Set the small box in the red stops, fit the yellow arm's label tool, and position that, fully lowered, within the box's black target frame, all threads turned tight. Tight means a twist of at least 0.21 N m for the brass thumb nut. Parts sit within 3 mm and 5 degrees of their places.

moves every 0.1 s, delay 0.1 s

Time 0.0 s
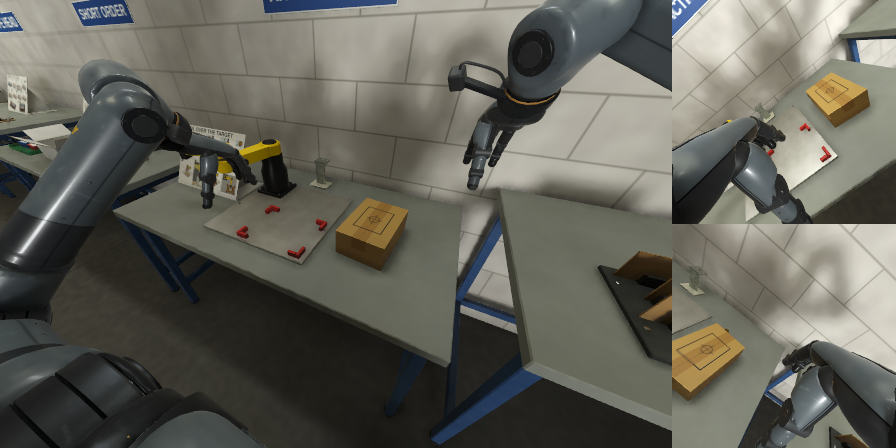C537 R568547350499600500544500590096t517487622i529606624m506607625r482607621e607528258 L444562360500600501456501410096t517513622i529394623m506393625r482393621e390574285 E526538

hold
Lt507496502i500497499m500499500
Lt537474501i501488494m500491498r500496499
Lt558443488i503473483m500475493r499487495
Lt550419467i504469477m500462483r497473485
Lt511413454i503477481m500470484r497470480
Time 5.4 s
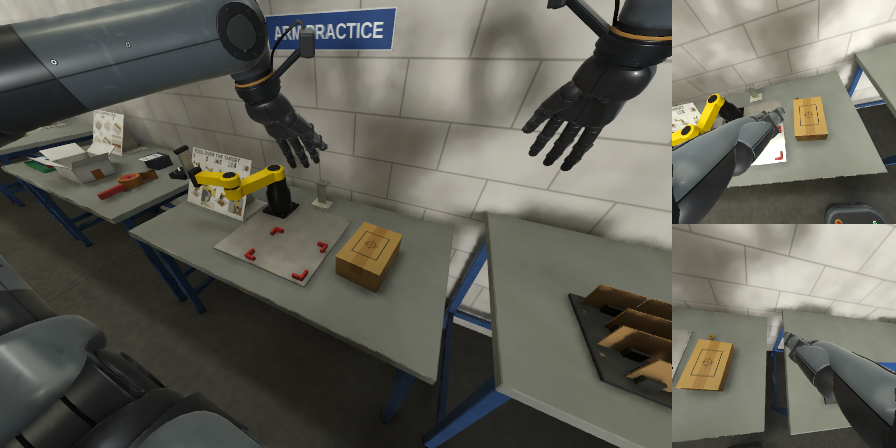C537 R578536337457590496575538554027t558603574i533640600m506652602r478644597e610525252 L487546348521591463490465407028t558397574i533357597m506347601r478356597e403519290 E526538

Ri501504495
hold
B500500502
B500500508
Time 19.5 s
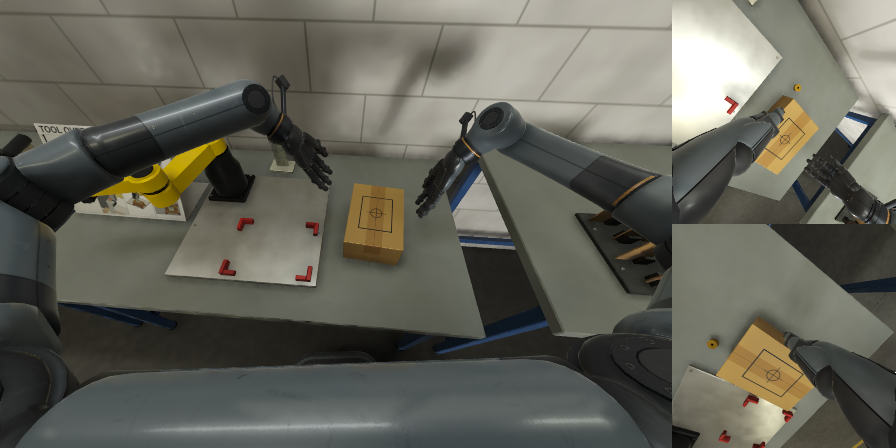C554 R551609361407536510533592477026t558603574i533640601m506652602r478644597e619559279 L505590362598515485512403477028t558397574i533357596m506347601r478356597e400554294 E498555

L525528496496498511500e523485517
L520525496498498510500e521487514
L515521497499498509500e519488512
L510518498499498508500e516490509
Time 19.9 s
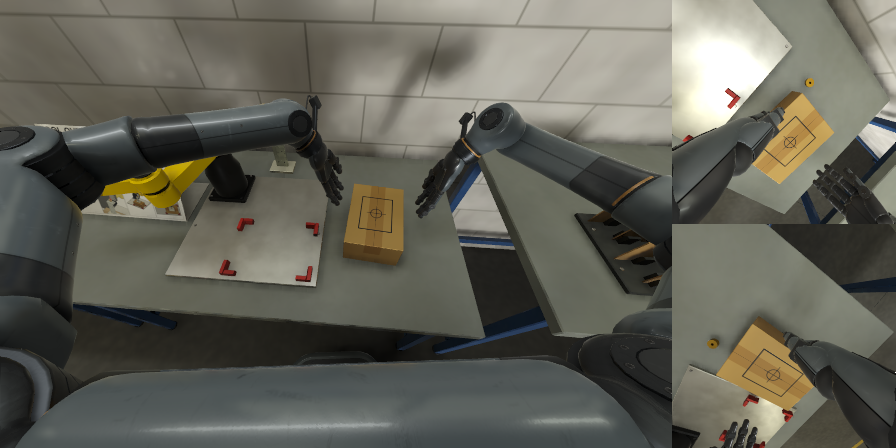C554 R551610361407536510533592477026t558603574i533640600m506652602r478644597e619560279 L516603361595528485526405483028t558397574i533357596m506347601r478356597e411549302 E498555

L507513498499499506500e512492505
L504509499500499504500e508495504
L502505499e504497502
hold
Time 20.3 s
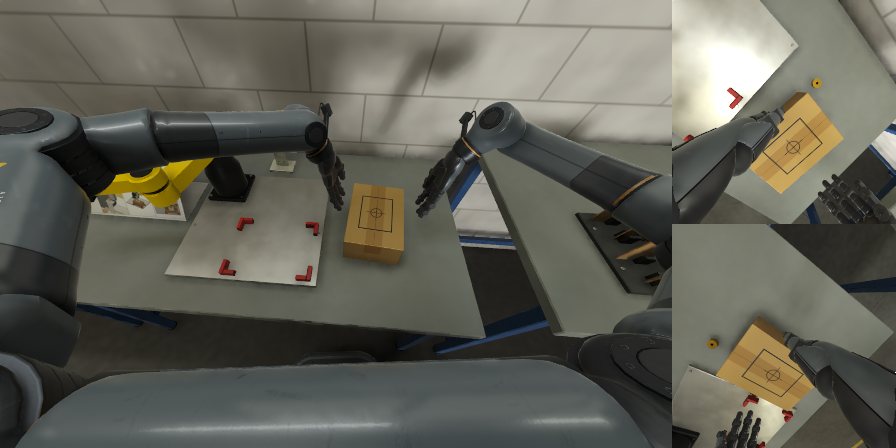C555 R551609360407536510533592477027t558603574i533640600m506652602r478644597e619560279 L518608361593535487533407485028t558397574i533357596m506347601r478356597e416545305 E498555

hold
hold
R500501500 L500501501
R500505500 L500505501
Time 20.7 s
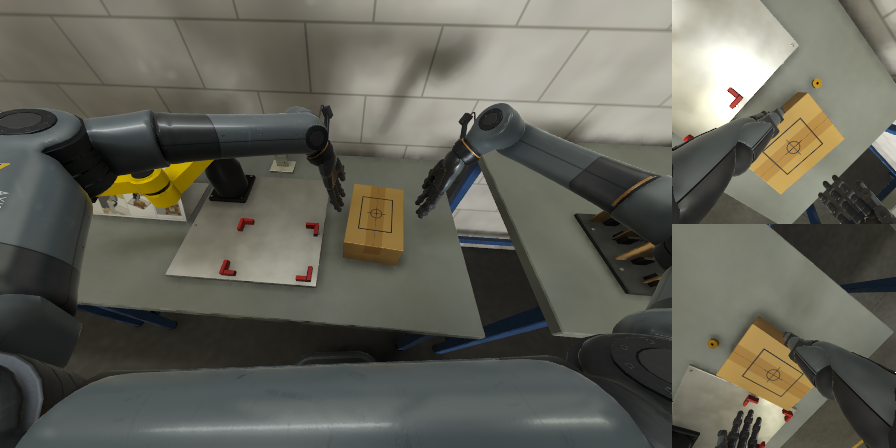C554 R551610361407536510533592477027t558603574i533640600m506652602r478644597e619560279 L519609360593535487534407485028t558397574i533357596m506347601r478356597e417546305 E498555

R500511500 L499510500
R499520501500499501500 L499519500
R498528501 L499527501
R498535502 L500534501
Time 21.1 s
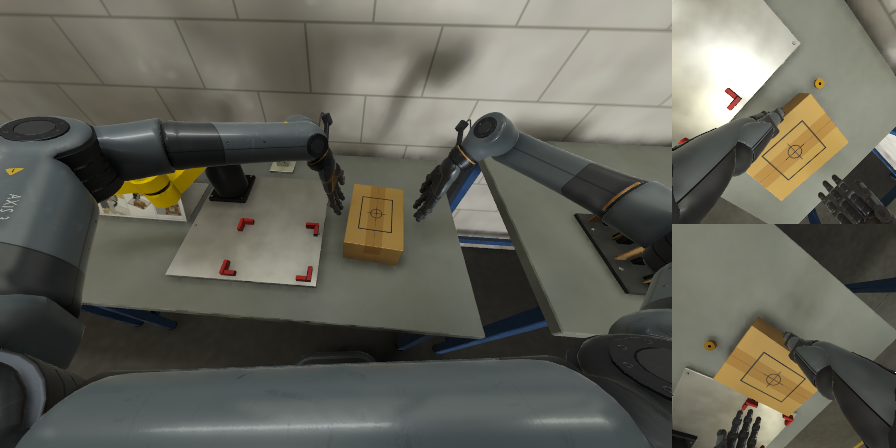C554 R551616361407535509532592477027t558603574i533640600m506652602r478644597e619562279 L518615361593536487534407485028t558397574i533357596m506347601r478356597e417548305 E498555

R497536502 L500536502500499500500
R494531502 L503532500
R492524502 L506523499e511509504
R488513502 L510513498
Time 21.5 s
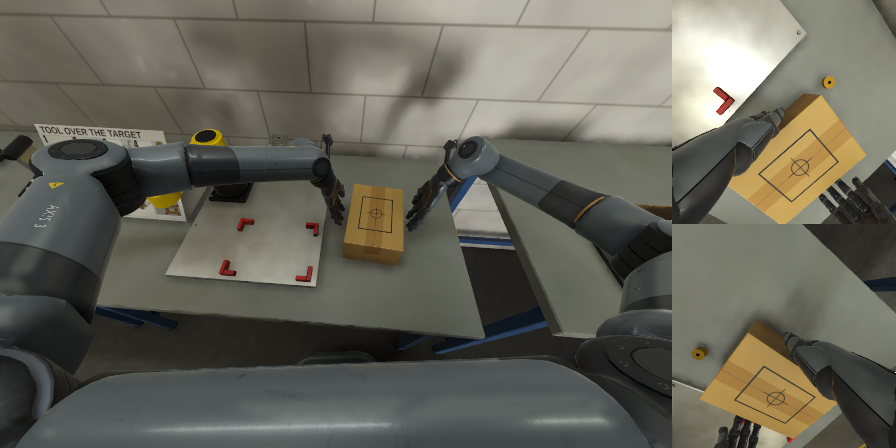C555 R549630362407535509532592477027t558603574i533640600m506652602r478644597e616569281 L519629361593536487534407485028t558397574i533357596m506347601r478356597e420556306 E498555

R486506502 L513505498
R484501502 L515502497
R484500502 L515501497
R483499502500499500500i500501498 L515499496r500501501
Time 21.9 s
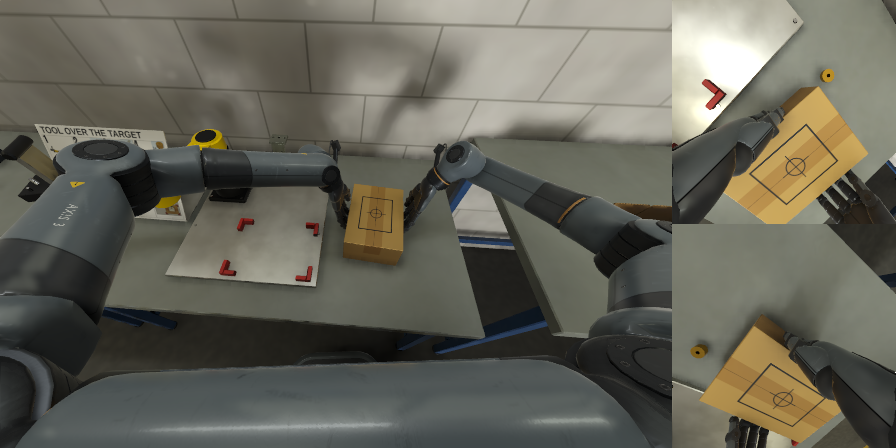C554 R544633363407536510533592477028t558603574i533643597m506654600r478644597e613571283 L524632361592537488535407485030t558397574i534356594m506345599r478355596e425557308 E498555

R483500503i500497503r500500501 L516499496t499500500r500501502
R483500503t501500500i500498501m500498503r500499502 L517499496m500503504r500501502
R484499502i499496504 L517499495t499500501i500503504r500502503
Rt499500500i499496504m500497504r500497504 Lt500500501i499504505m500504505r500503504
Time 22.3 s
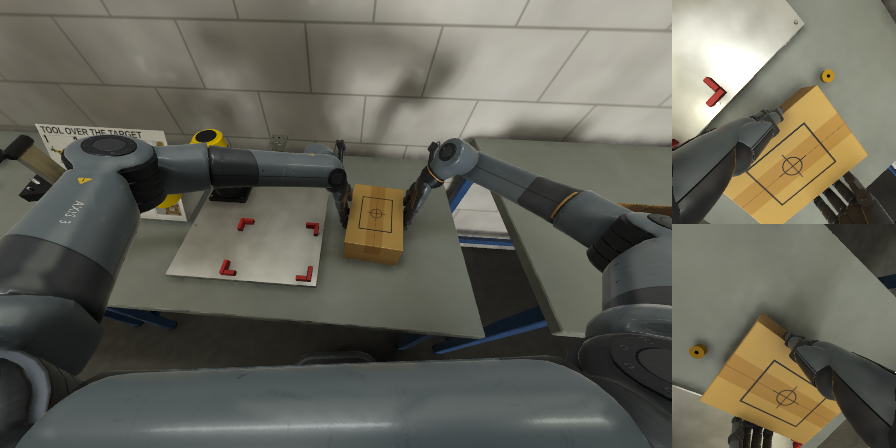C554 R542633364409540509537590476030t558603574i534645594m506656597r478647593e612571286 L526632361591540490538409486031t558397573i534354593m506344597r478353594e428556309 E498555

Rt501500500i499495504m500496506 L515499494499503495500i499505506r501505505
Rm500495506r500496505 Lt500500501i499506507r501505506
Ri500496502 Lt501501501i499506507m500505506r501505506
R486497501t501499501i499495504m500495506 L514498494i499506507m500506507
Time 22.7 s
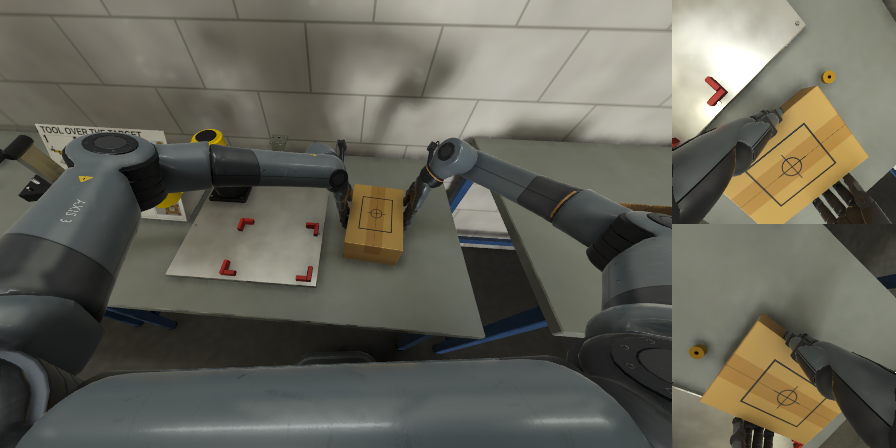C554 R542633364409541509538589475030t557604573i534645593m506656598r478647593e611571286 L526632361591541491540409486030t557396574i534355593m506344598r478353594e428556309 E498555

R486492501m500494507r501495506 L514492494t501501501i499507508m500507507r501506507
R486485501m500493508 L513485494i499507508m500507508r501506507
R483476499502501507500i499496505m500492509r501494507 L511476494500506493500i499508509m500508509r501506507
R479470496502504507500i499496506m500492510r501493508 L507471493500508494500t502501501m500508508r501507507
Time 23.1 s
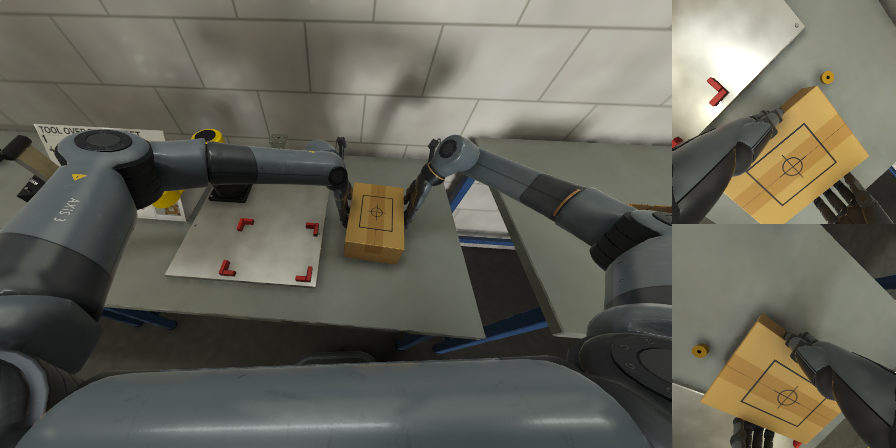C555 R542630363409540509537589476030t557604574i534644592m506656598r478647593e612570285 L526629360591541490540409486029t557396574i534355594m506345599r478354595e427554308 E498555

R473469493502507507500t501499501m500491510r501492509 L501470492499511494500i499508509m500509509r501507507
R467471492501511506500i499495507m500490511r501491510 L495473492499515493500m500509509r501507507
R461478490501515506500m500490511r501490510 L490479492498519493500t503502501i499509509r501507508
R457483489502517507500t501499500i499495507m500490511r501490511 L486484491498521493500i499509510
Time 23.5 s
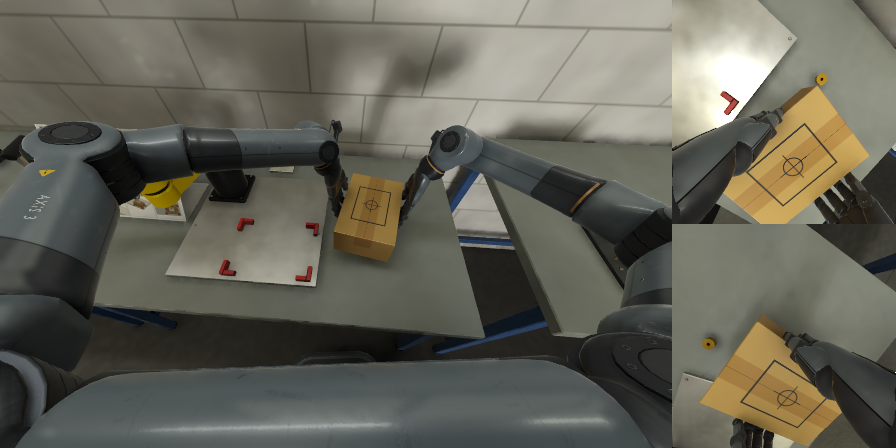C554 R536621361411541521534589471030t558603574i534644594m506655599r478647594e615565284 L519619360588542478538410481029t557397574i534356595m506346599r478355596e422551307 E498555

R455485488503518507500i499495506m500490510 L485487489498522492500i499509510m500509509
R455484488503518507500i499495506 L486488487497522492500m500509510e496506498
R455485488503519507500t501500500i499494506m500490510r501490511 L486490486496523493500t503501500r501508508
R454486490504519507500t500500501m500489511r501489511 L486491486496523493500i499510510
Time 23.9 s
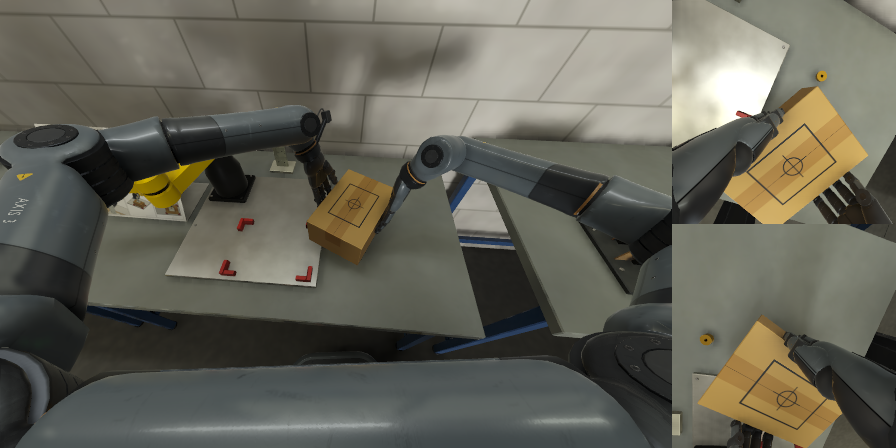C555 R524617355420542543527589463030t558603574i533644595m506654600r478646595e616561283 L506615359579542456532410472030t557397575i534356595m506346599r478355596e418551305 E498555

R453488491504519507500t501500501i499494507 L485494485496523493500i499511511m500510511r501508509
R453490492504519507500m500489511r501489511 L484495483495522493500t503501500m500511512
R452491492505519507500i499494507m500489511 L483497482494522493500r501509510
R453492493506520506500t502499500r501489511e472507527 L483498482494522493500t504501499i498512512m500512513r501509509
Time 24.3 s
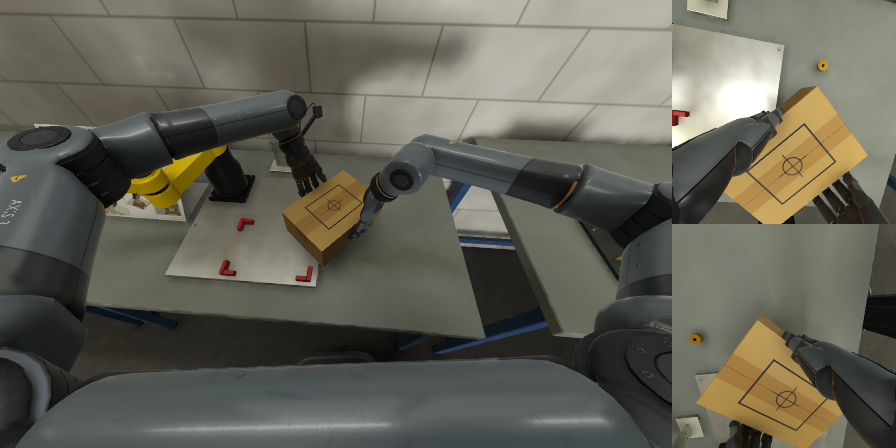C555 R509615348435542563516589457029t558603574i533643596m506653600r478645596e612560289 L493613356564543436524410464030t557397574i534356594m506345599r478354595e417551305 E498555

R453493494506520506500t501500500m500489511e465509529 L483498481494522493500m500513513
R453494496506520506500i499493507e460514528 L482499480493522494500t504501499i498513513r501509510
R453494497506520506500m500489511e454515527 L480500479492522494500t503501500r501511511
R453494497507521506500t501499501m500489511 L479501479492522494500t500500501i498514514m500515515r501511512
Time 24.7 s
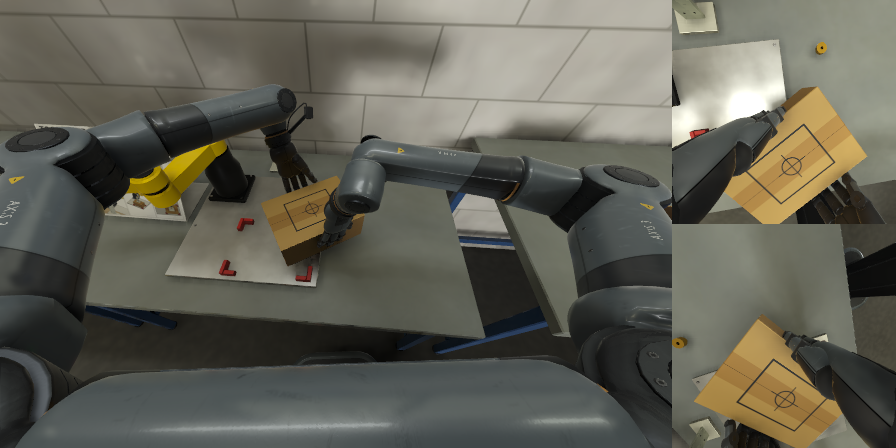C555 R493615342454542578505589455028t559603574i533643596m506653601r478644597e598563301 L480613354544543421514410458031t561398573i534355594m506345598r478354594e417551304 E498555

R452495498508521505500t500500501m500489511 L476501478492522494500t497499501
R451496499508521505500 L474502477491522495500i498515514m500516516r501512512e498504499
R451498499508521505500t501499501i499493507 L472504476490521496500t497499500e497504498
R452500500508520504500t497501501m500490510 L471505475490520496500t498499500i498515515m500517516e494506496
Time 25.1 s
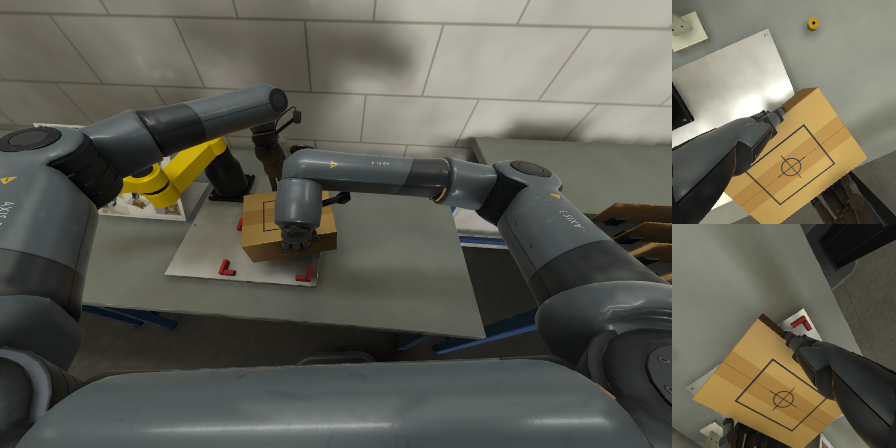C555 R476615335476542588493589455028t559603574i533643596m506652602r478643598e574568310 L466613350520544412502410456030t559397574i533356595m506345599r478354595e415550304 E498555

R458503503508518503500i499493508r501492508 L474508476490518496500m500516516r501513513e494506496
R465506505509516503500t499500501r501493507e452501498 L478510477490516496500i498515514m500517516
R477507509509512503500t501499501m500491509e467494499 L484510479490512497500t501500500
R486505513509508503500r501494506e480492499 L491508481490508498500r502513513
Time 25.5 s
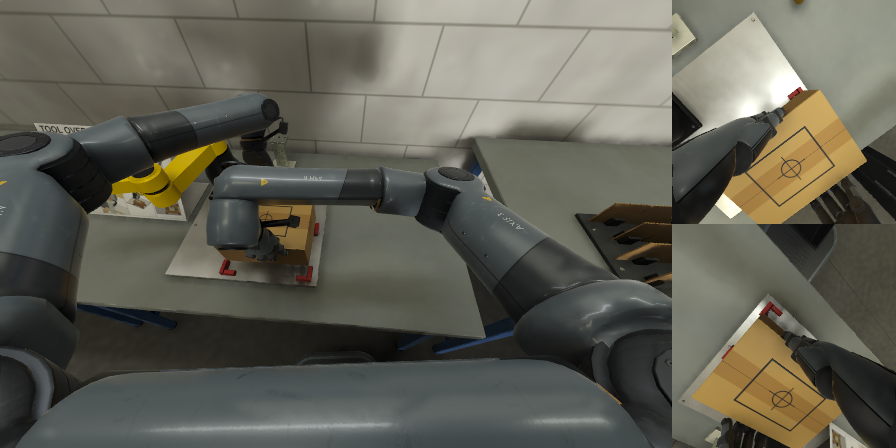C555 R460618330496542591484589458027t559603574i533642597m506652603r478642600e549571311 L454616347500544410492410456028t559397574i533358597m506346601r478355596e412551302 E498555

R495502515t499500501i499494507m500492508r501495505e492494500 L497506482t499500500m500516515
Rt500499501
Ri499495506m500493508r501496504 Li498513512m500516515r502513513
Ri499494506
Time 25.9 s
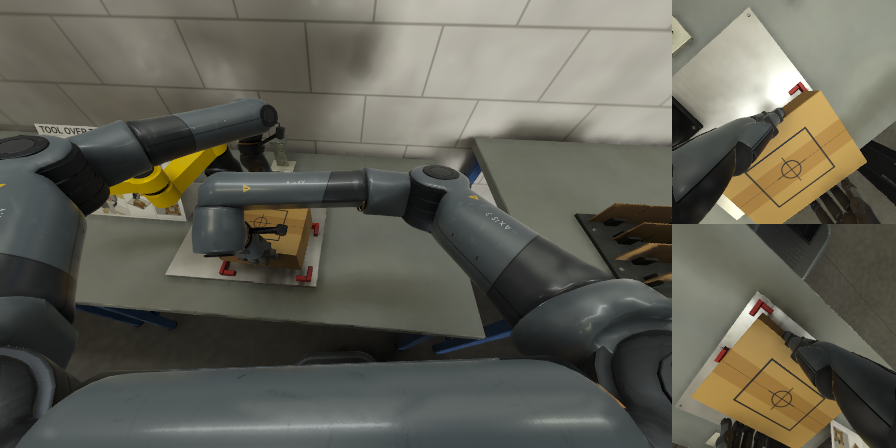C555 R457619329500542591481589459028t559603574i533643597m506652603r478642600e542570310 L452618346497544410491410457028t558397574i533358597m506347601r478355597e411552301 E498555

Rt499500501m500493507r500497503 Li498512511
Rm500489510 Lr502513512
Ri499495505m500490510r500497503
R503501518508501502500t498500501i499494505m500493507r500498502 L502504484
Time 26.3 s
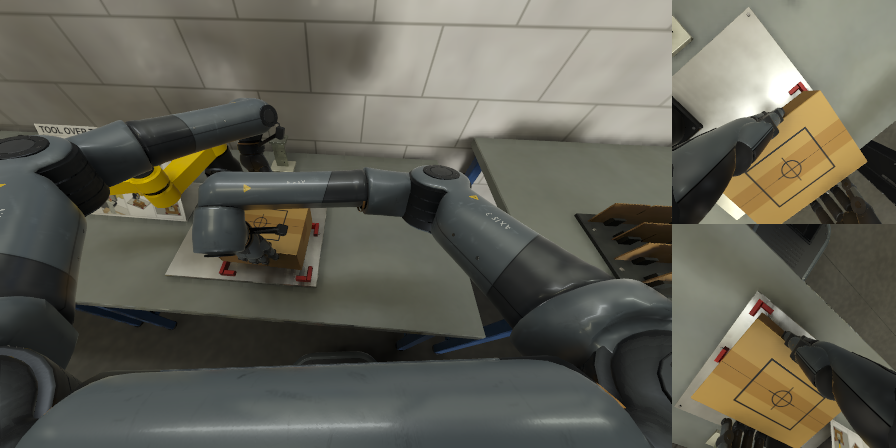C555 R457619329500542591481589459028t559603574i533643597m506652603r478642599e543570310 L452618346497544410491410457028t558397574i533358597m506347601r478356597e411552301 E498555

R504503518508500502500i499494506m500494506 L502507483489500499500m500516515
R505507517507498502500 L503511483488499499500i499511511
R505510517507498502500t497501501i499493507m500494506r500498502 L503514482488498498500i499511510
R504513517507499502500i499494506r500498502 L504516483
